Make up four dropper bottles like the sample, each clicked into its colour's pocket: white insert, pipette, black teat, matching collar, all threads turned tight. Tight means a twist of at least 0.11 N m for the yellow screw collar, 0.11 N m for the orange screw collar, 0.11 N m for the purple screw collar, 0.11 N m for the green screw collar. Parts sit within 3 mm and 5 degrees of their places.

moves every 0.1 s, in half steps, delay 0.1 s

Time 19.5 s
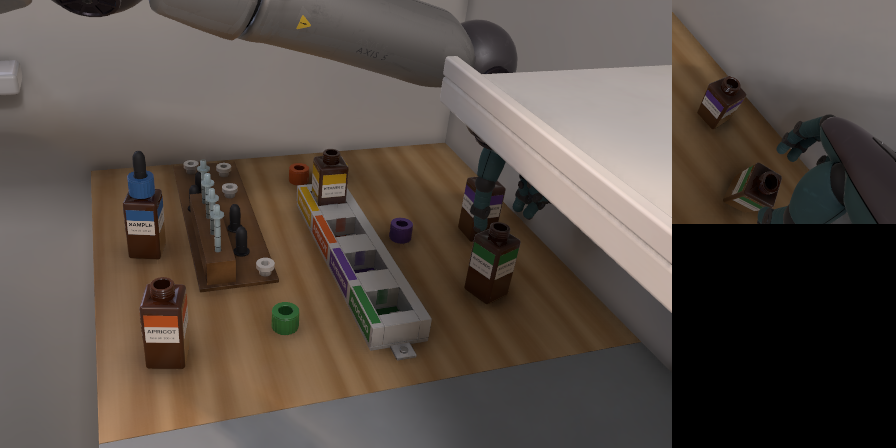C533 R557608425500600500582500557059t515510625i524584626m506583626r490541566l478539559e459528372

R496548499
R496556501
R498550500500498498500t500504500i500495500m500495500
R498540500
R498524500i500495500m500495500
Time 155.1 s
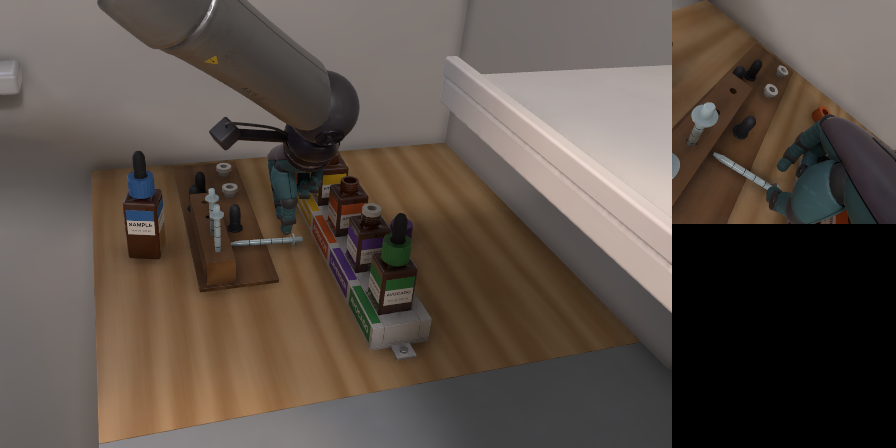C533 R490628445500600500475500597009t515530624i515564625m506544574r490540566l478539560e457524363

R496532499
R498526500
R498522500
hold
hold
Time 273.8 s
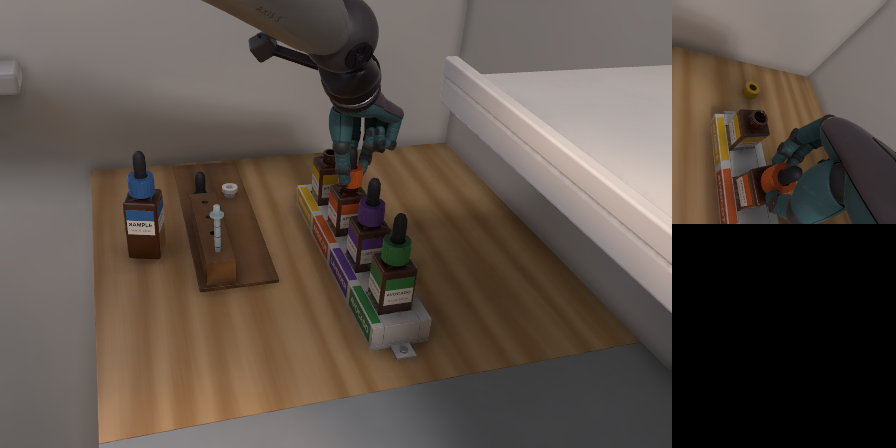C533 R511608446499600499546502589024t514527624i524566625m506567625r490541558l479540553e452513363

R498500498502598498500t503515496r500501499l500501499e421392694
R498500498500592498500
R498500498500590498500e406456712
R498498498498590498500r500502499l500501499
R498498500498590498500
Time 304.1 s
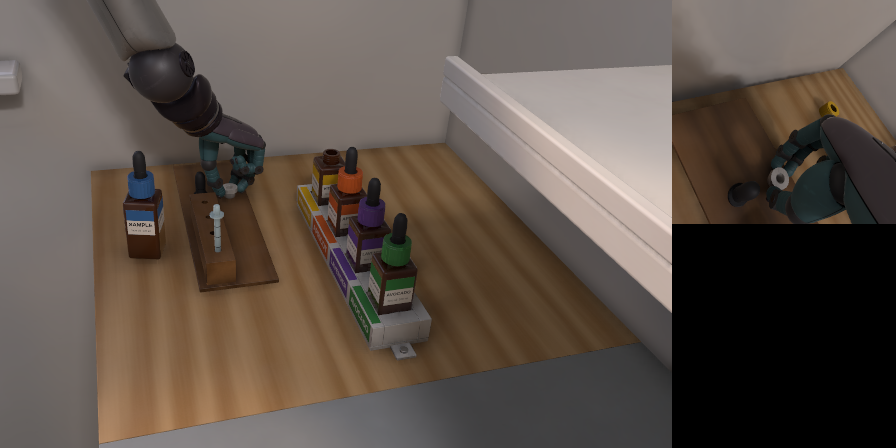C533 R468632474500600500568500573017t515531624i524563625m506563625r490541565l479539559e416501440

Ri499496499r500500497l501501497
Rr500500497
Rl500500498
Rr500500497l500500498
hold
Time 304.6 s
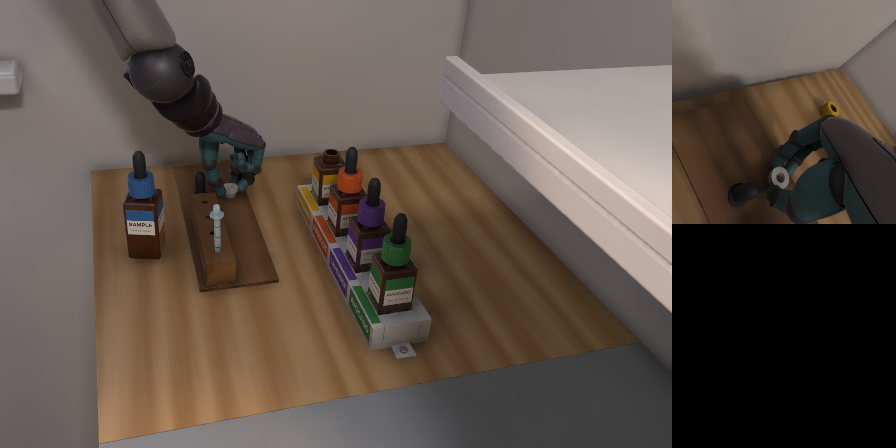C533 R468632474500600500568500573016t515532624i523563626m506563625r490540560l479540555e416501440

R498494498r500501497l500501498
R498484498
R502462498
R507432497t500508498r499501499l500501499
R517408495
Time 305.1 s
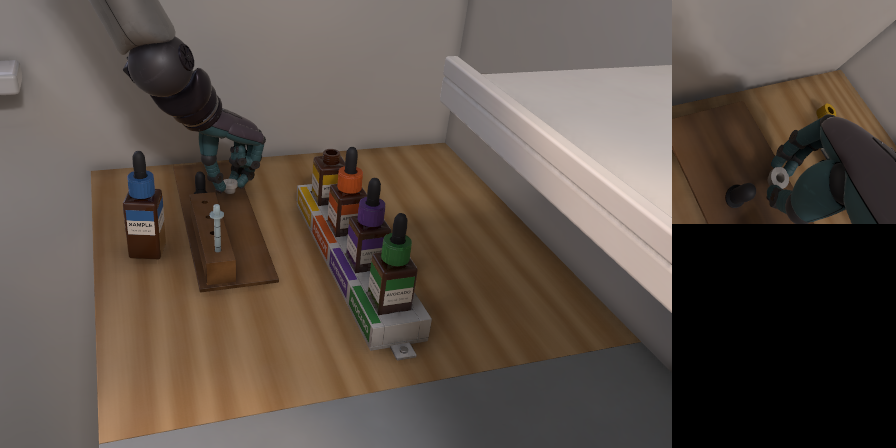C533 R468629474500600500568500573016t515532624i523563626m506563625r490541557l479541552e416499438

R534390489
R551388486500500502500r500501499l500501499
R568396482
R580408480
R593414478
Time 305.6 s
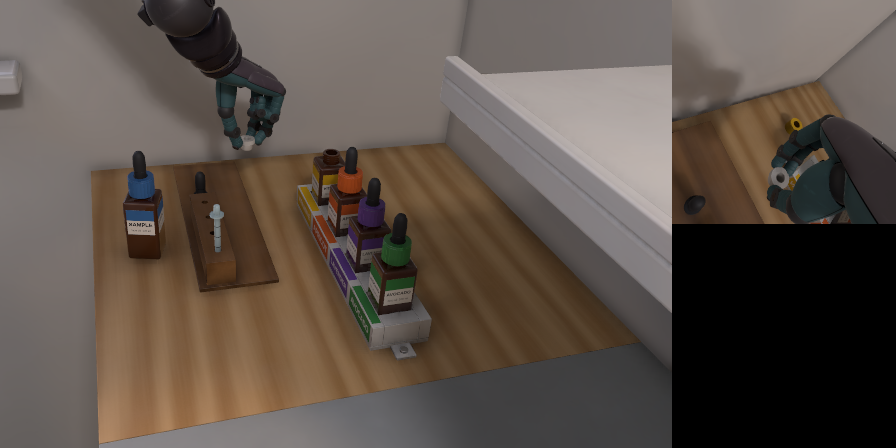C533 R476609472499600499568501573016t515532624i523563626m506563625r490542556l478542551e422486417

R605418476
R616430472
R620450470
R599498475502500502500
R570542483
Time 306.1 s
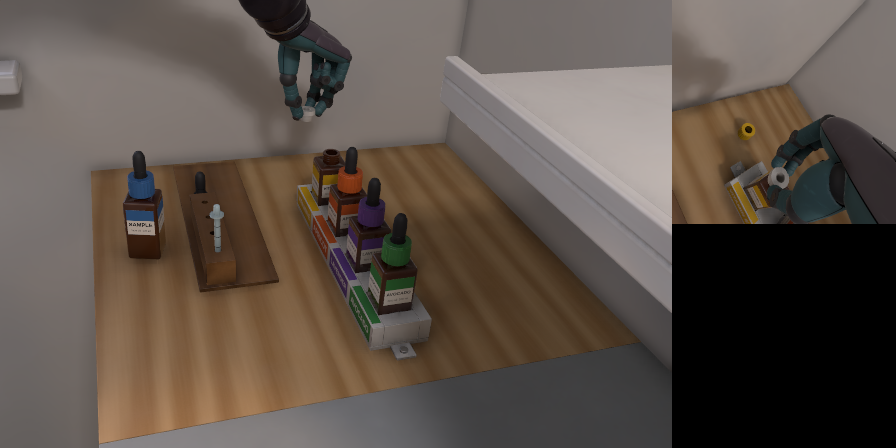C533 R498596467499600499568501573016t515532624i523563626m506563625r490543556l478542551e439491387

R538562490
R517556495
R504534499
hold
hold
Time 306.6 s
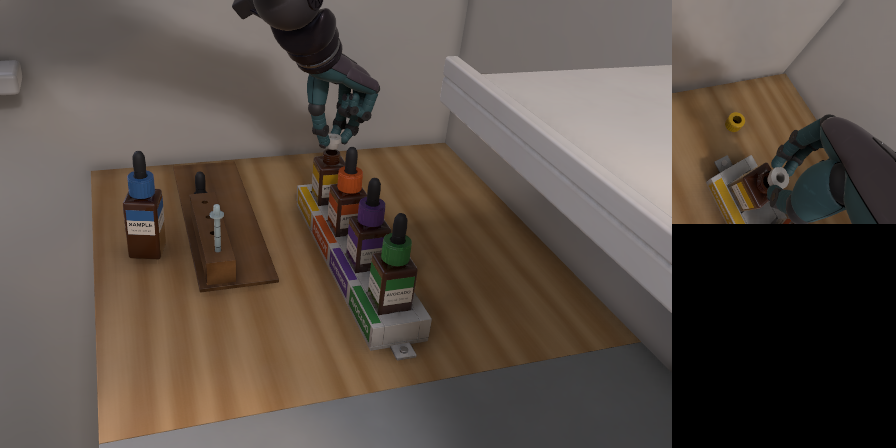C533 R505605465498600500568501573016t515532624i523563626m506563625r490543556l478542551e447501385

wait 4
R496498499
hold
hold
hold
R498500500
R498502500502500500500
R498502500504500501500
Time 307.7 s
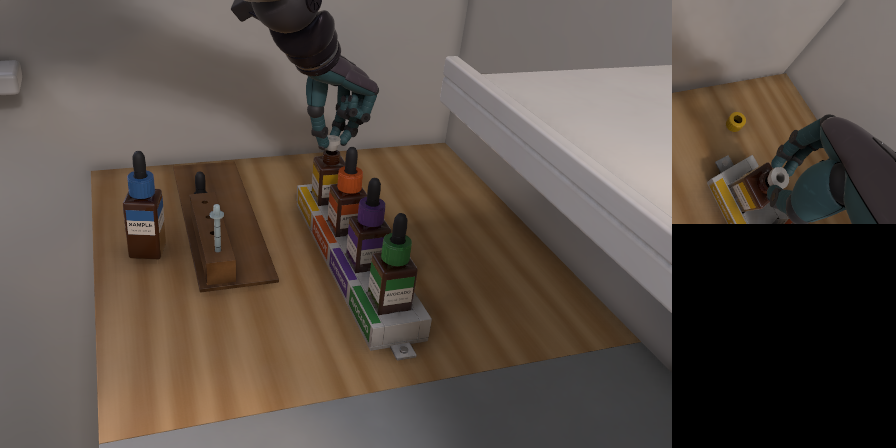C533 R505606466499600500568501573016t515532624i523563626m506563625r490543556l478542551e447501386

R498504498
R498504498
R496506497
R498506500
R496506499
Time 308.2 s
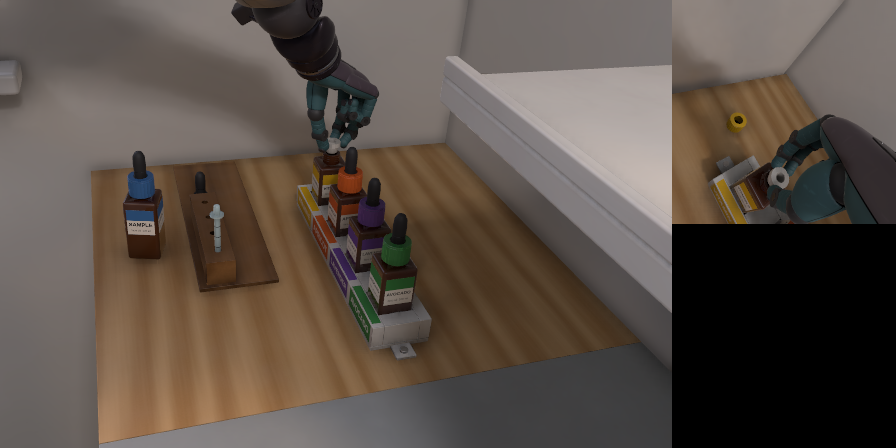C533 R505607466498600501568500573016t515532624i523563626m506563625r490543556l478542551e448502385

R498504500
Rt501507498i500495498m500496498
hold
hold
hold
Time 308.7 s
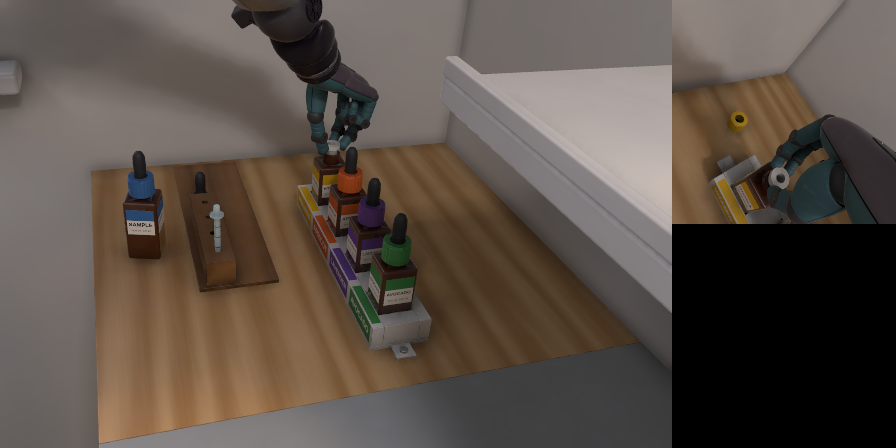C533 R505608466498600501568500573016t515531624i524562625m506563625r490543556l478542551e448502386

R498500500t501506498i499497499m500497499
R498502500t500502500i500499500m500499500
R498504500t500499500i500501500m500501500
Rt500497500i500503500m500503500
Rt500495500i500505500m500506500
R496498497t500494500i500506500m500507500r500500503l501498503
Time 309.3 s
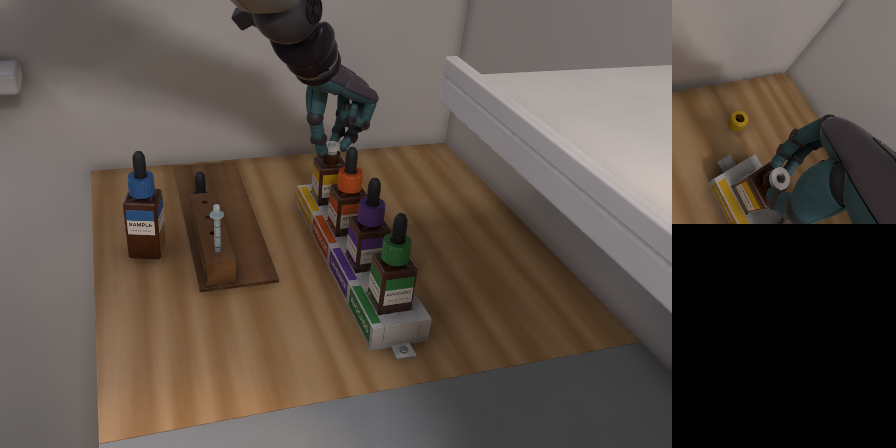C533 R505608466498600501568500573020t515529624i524564625m506565625r490543556l478542551e448502386

R496488497t500496500m500504500r500499504l501497504
R498480498498500498500r500498507l500499504
R498474500r500499504l501498503
R498476500497500495500r500500504l501498503
R498482500r500500502l501499503
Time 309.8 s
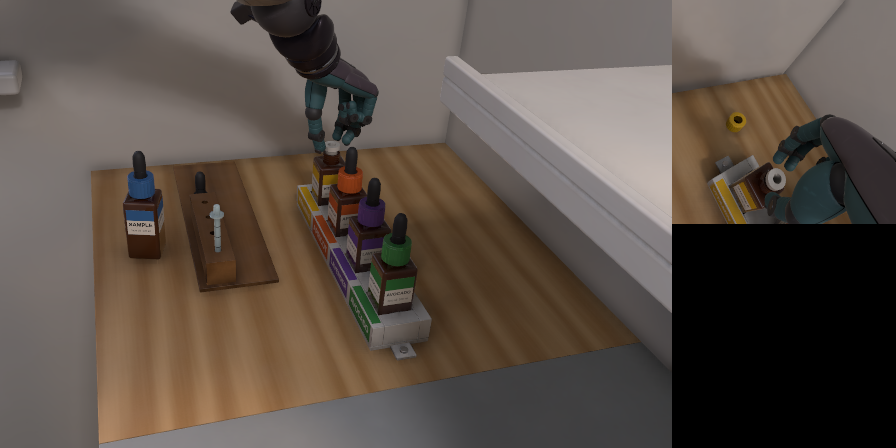C533 R505606466499600501568500573030t514524624i524569625m506570625r490541562l479539556e447501386

Rr500500502l500500502
Rr500500502
Rl500500501
Rr500499501l500500501
hold
Rt501505500i500496500m500496500
hold
Ri500496500
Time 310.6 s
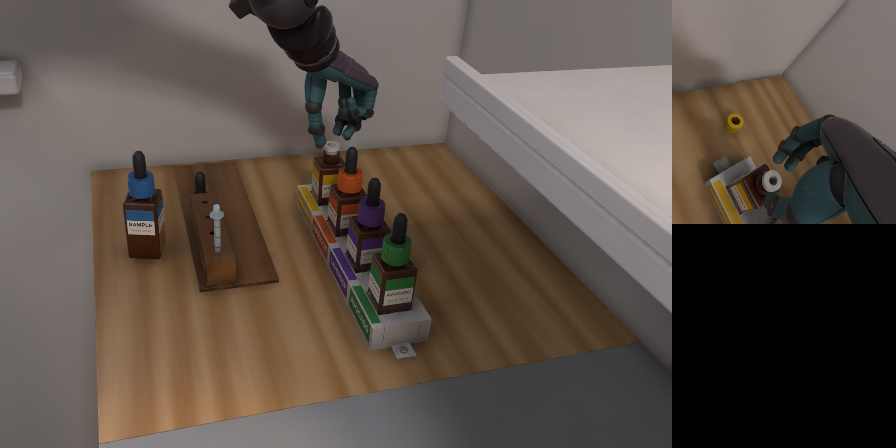C533 R505604466500600500568500573029t514525624i524568625m506569625r490540566l478539559e446499386

Rt500504500i500496500m500496500
Rt500504500i500496500m500496500
Ri500496500
Rt500504500i500496500m500496500
Rt500504500i500496500m500496500
